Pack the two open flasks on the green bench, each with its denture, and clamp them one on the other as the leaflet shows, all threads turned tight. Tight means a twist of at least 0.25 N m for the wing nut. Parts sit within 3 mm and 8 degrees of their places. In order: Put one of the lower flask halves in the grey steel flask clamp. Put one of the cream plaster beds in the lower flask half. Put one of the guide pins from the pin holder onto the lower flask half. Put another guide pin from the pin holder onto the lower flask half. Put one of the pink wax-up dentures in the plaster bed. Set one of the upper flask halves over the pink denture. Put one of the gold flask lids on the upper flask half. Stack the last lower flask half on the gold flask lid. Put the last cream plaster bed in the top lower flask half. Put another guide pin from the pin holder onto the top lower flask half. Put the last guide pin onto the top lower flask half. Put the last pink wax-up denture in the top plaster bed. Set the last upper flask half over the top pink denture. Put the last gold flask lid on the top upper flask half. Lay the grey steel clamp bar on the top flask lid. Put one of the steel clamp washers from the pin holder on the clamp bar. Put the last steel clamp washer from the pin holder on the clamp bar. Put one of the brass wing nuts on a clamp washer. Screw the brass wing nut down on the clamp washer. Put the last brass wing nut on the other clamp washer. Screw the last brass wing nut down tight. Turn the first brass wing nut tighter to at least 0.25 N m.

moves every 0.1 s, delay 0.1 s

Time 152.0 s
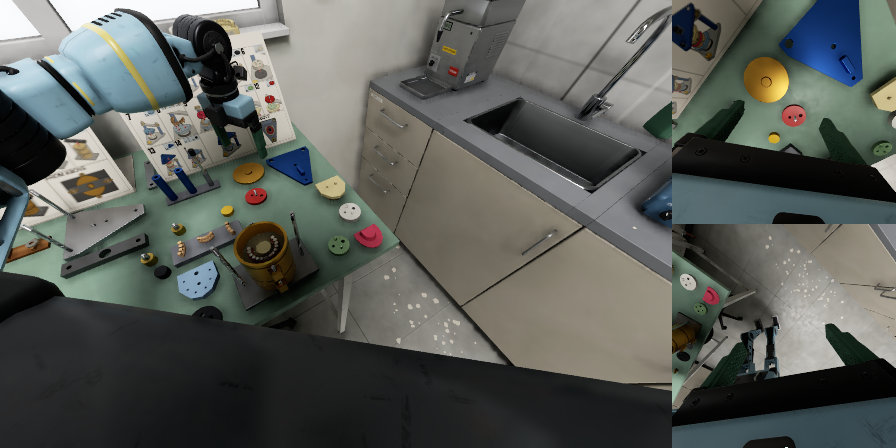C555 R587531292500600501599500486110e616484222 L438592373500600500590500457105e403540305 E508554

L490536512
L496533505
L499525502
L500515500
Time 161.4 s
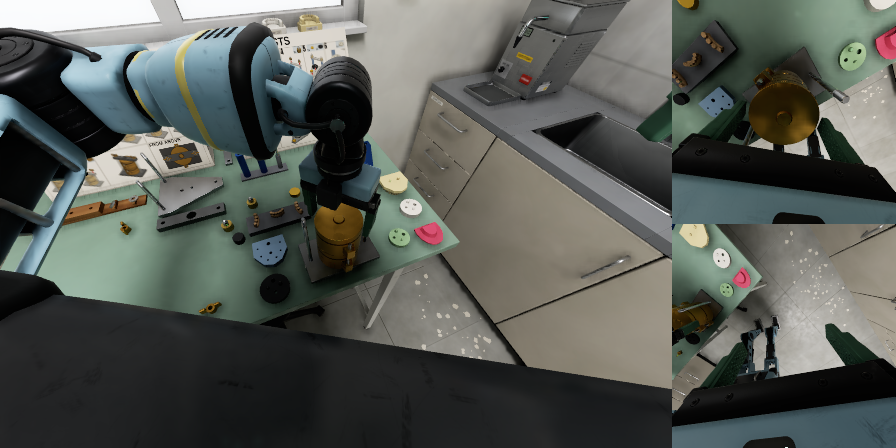C555 R587532293500600501599500486110e616485222 L500588312499600501590501457100e423532310 E508554

L497477501
L487470504500502500460
L473471508500506500460
L460478511500509500460
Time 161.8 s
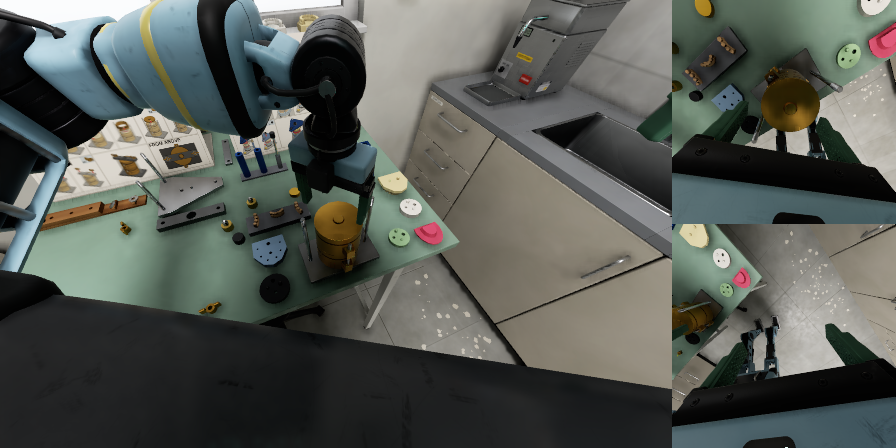C555 R587532293500600501599500486110e616485222 L493577314500600501588501453081e417527308 E508554

L453486513500511501465
L450493514500512501500
L450498515500512500500e458505483
L450505515500511500500e459508481
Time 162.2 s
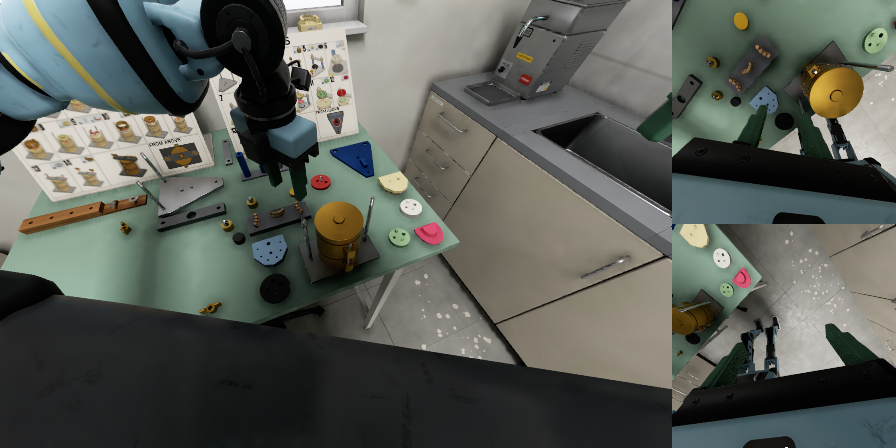C555 R587532293500600501599500486110e616484222 L472572319500600501579501438046e398528301 E508554

L451513513500511501500e463513481
L452518513500512501500e464515479
L452522513500512500500e468514478
L452521514500511500500e470514477
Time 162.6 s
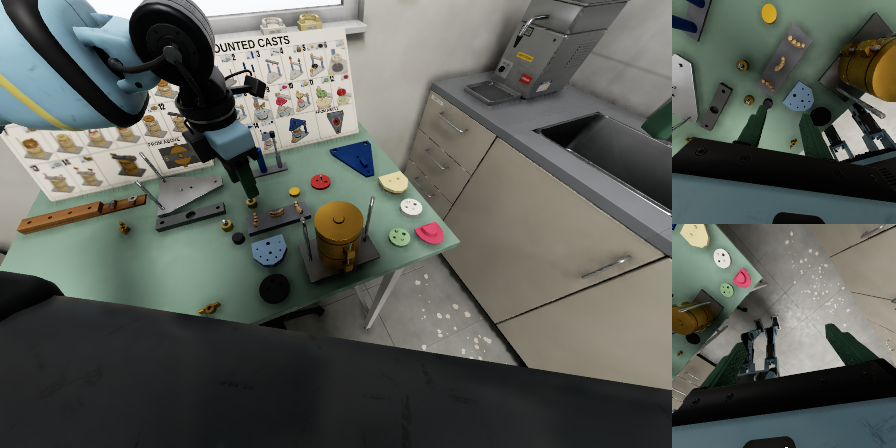C555 R587531293500600501599500486110e616484222 L451579325500600501567501425046e382534292 E508554

L452520514500511501500
L452520513500511501500
L452521513500511500500
L451521513500512500500
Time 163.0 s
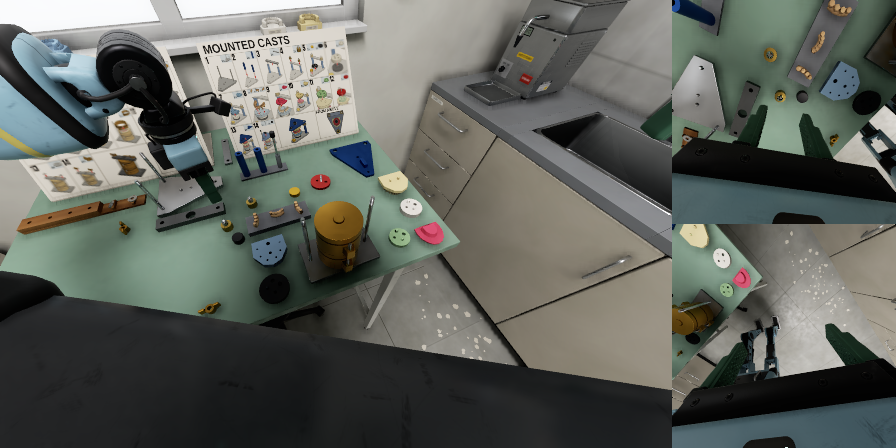C555 R587531293500600501599500486110e616484222 L430588331500600500553500415046e371540282 E508554

L451520514501512501500
L455522513501511501500
L461527511500509500500
L471529508500506500500
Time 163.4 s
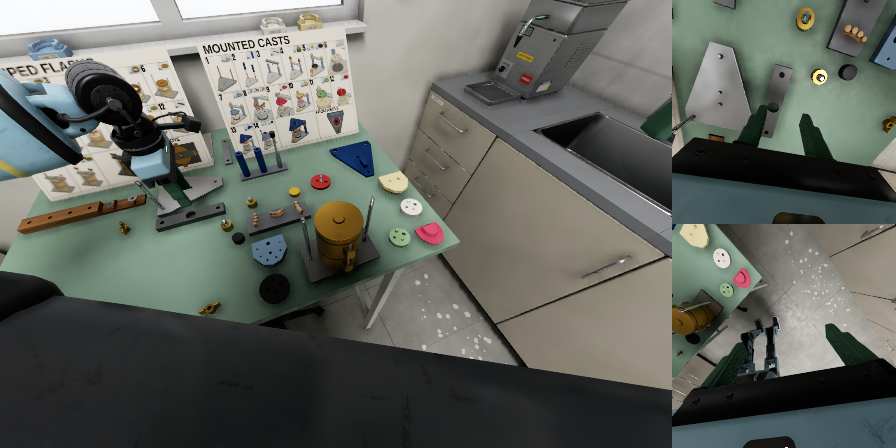C555 R587531293500600501599500486110e616484222 L410599336500600501539501408046e365544274 E508554

L485527504e498504497
L496520501
L500510500
L500505500
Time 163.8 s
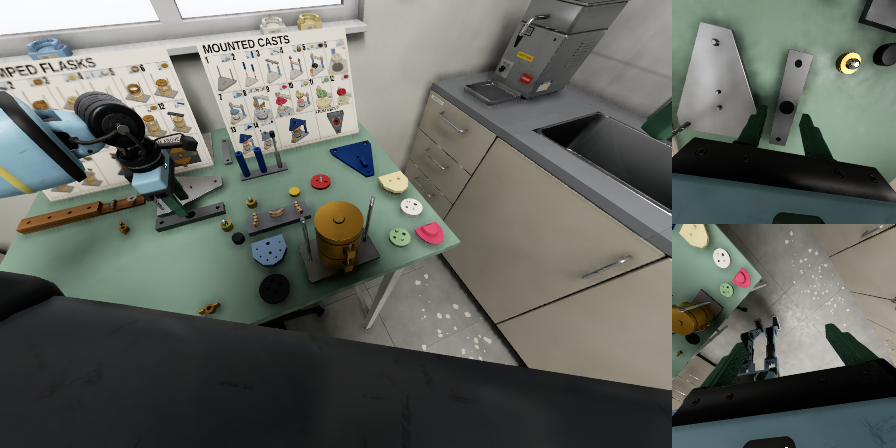C555 R587531293500600501599500486110e616484222 L406607337500600501536501407046e364545273 E508554

hold
hold
hold
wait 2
L501508498499500500500
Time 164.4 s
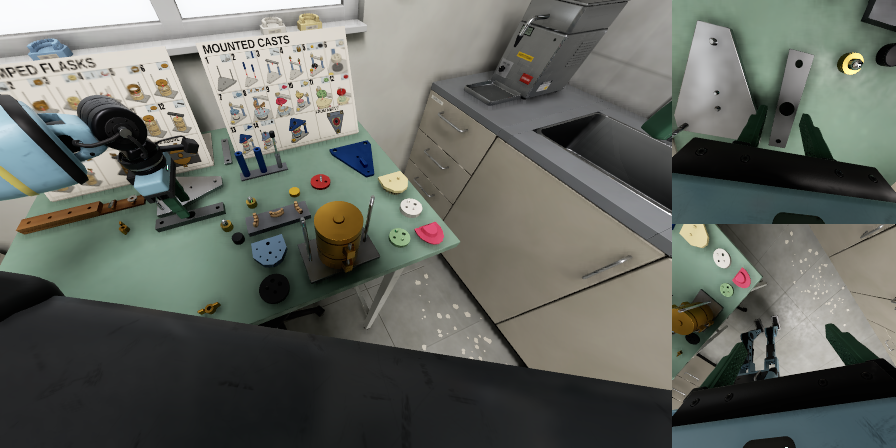C555 R587531293500600501599500486110e616484222 L406608337500600501537501407046e364546273 E508554

L502517496
L501520497499500501500
L500516499
L500509500
